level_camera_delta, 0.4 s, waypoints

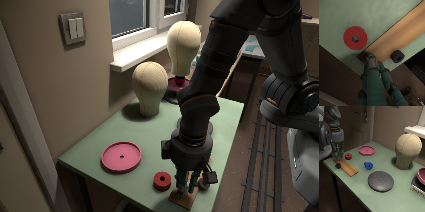R 89 508 351, 0 100 0, 43 -1 90, 27. Camera 546, 2 54 84, 100 -4 0

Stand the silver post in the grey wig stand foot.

R501471506500497500491
